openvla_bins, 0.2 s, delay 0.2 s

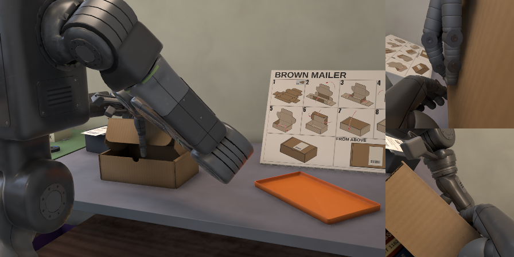R -119 36 1281, 9 88 47, 18 -48 86, 96, tips 15 -15 121, 21 105 124, 4 106 126, -13 107 122, -28 104 102. L -75 71 1386, 34 94 4, -86 30 41, 80, tips 15 1 124, 21 -94 125, 4 -94 125, -13 -95 122, -27 -94 107. Base. Camera 427, -4 -97 -22

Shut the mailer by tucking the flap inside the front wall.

127 128 128 128 126 128 255 128 128 128 128 128 128 128 128 128 128 128 128 128 128 128 128 128 128 128 128 128 212 128 128 128 128 128 128 128 128 128 128 128 128 128 128 128 128 128 128
